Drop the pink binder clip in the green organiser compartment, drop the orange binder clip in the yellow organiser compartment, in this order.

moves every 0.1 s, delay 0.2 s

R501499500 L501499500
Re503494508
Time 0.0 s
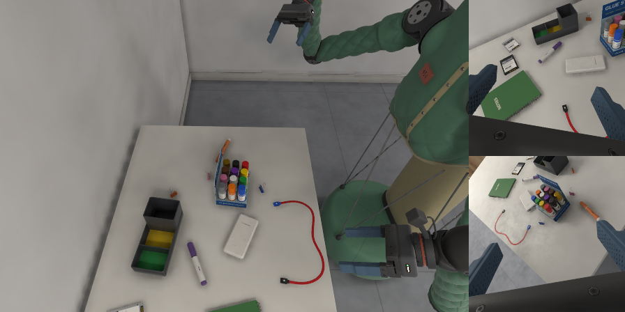C549 R539630486458556428430530564110e598701589 L558651319413546519541544580110e663737315

Re508482522
Re512473531
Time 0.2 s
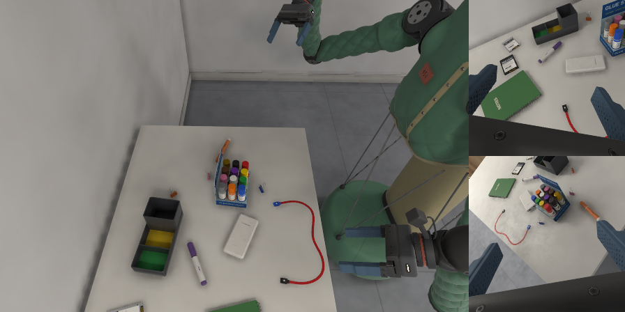C549 R538630486458555428430530564110e599700590 L558651319413546519541544580110e663737315

R502498501e513471532
Re513470530
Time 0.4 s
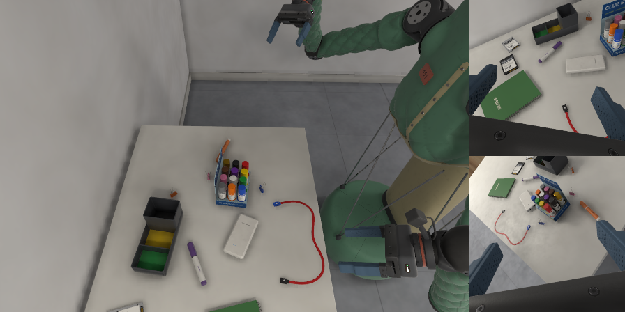C549 R538630486458556428430530565110e601695597 L558651319413546519541544580110e663737315

Re513469528
Re513467527
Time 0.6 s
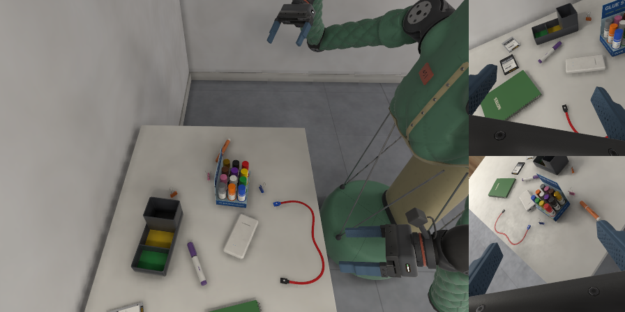C549 R539630486458556428430530565110e604688604 L558651319413546519541544580110e663737315

Re513467525
Re512467523
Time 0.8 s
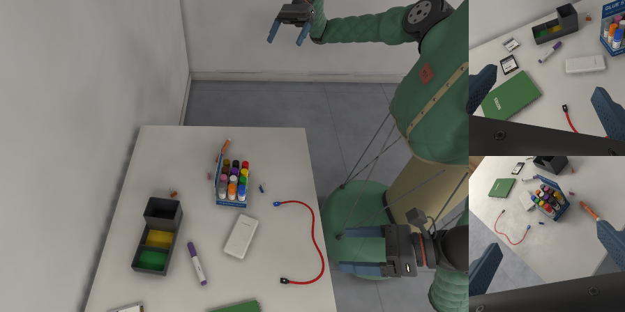C549 R538630486458556428430530564110e607681610 L558651319413546519541544580110e663737315

Re511467521
Re510467519
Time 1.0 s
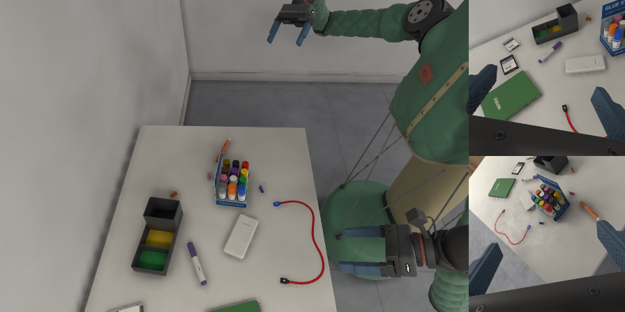C549 R539630486458556428430530564110e610674615 L558651319413546519541544580110e664737315

Re509468517
Re508470514
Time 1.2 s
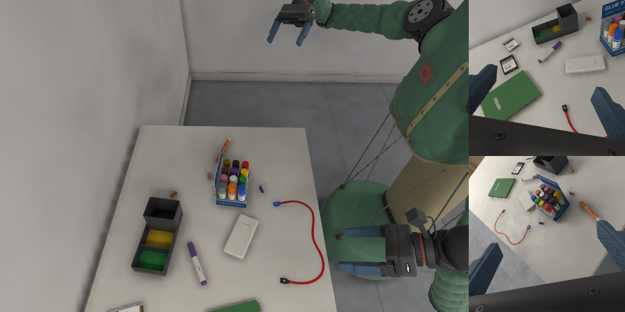C549 R539630486458556428430530564110e612666619 L558651319413546519541544580110e663737315

Re508471513
Re507471511
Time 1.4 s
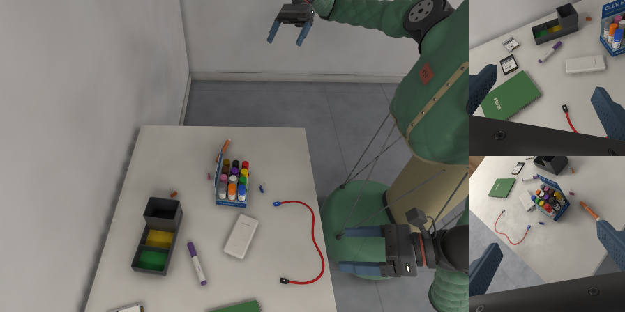C549 R538630486458556428430530564110e614659623 L558651319413546519541544580110e663737315

Re506473509
Re505476508
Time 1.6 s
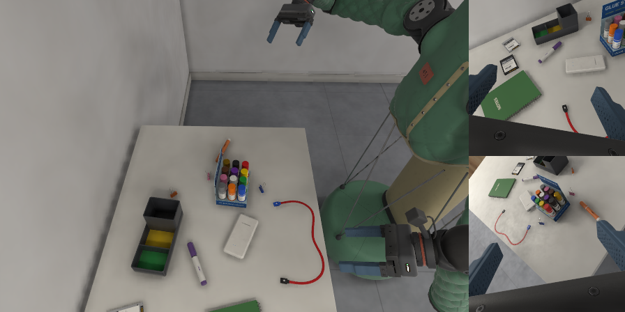C549 R539630486458556428430530564110e616653626 L558651319413546519541544580110e663737315

Re504478506
Re504480506
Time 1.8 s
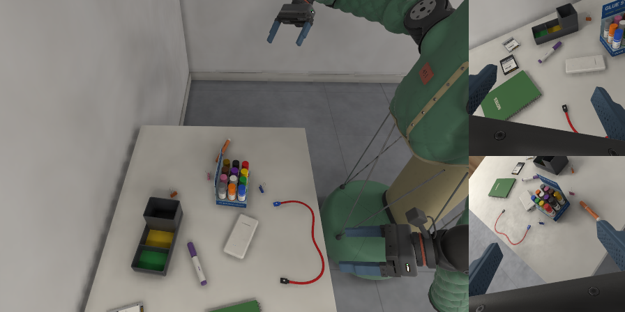C549 R539630487458556428430530564110e618647628 L558651319413546519541544580110e663737315

Re503481504
Re502483503
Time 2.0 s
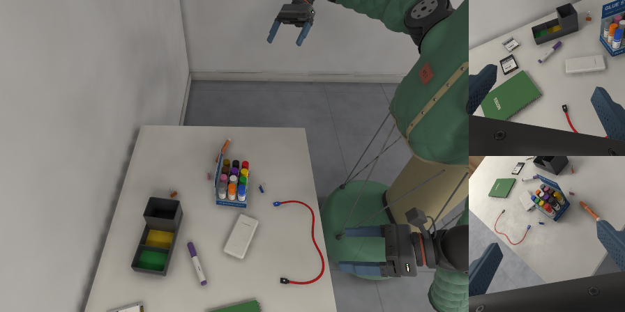C549 R538630487458555428430530564110e619642629 L558651319413546519541544580110e663737315

Re502484503
Re501485502
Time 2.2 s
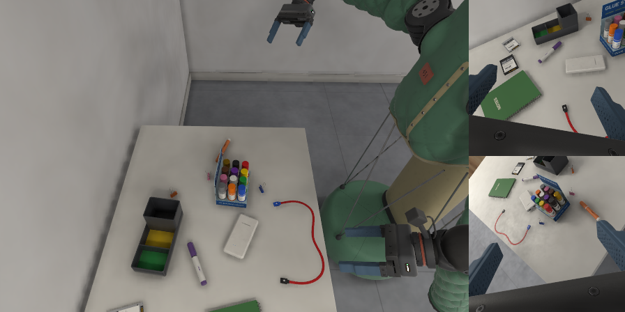C549 R539630487458556428430530564110e620638630 L558651319413546519541544580110e663737315

Re501487502
Re501488502
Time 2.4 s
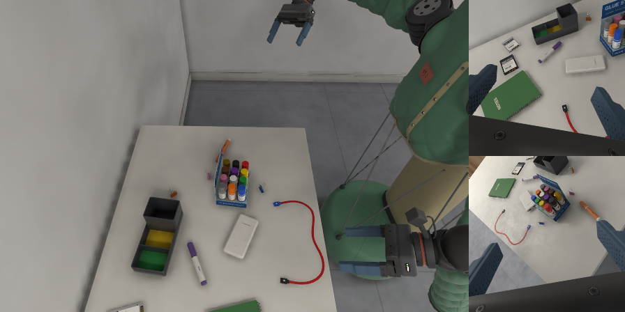C549 R539630487458555428430530564110e621634631 L558651319413546519541544580110e663737315

Re500489501
Re500489501
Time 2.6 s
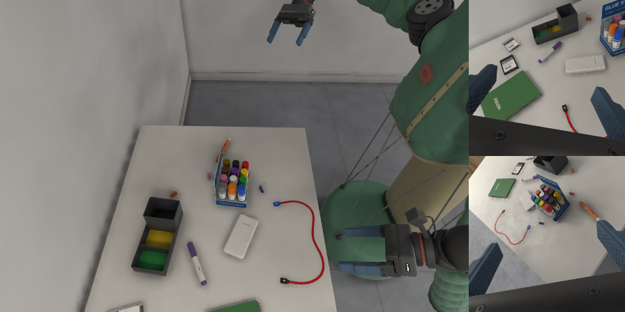C549 R538630487458555428430530564110e622631632 L558651319413546519541544580110e663737315

Re500490501
Re499491500
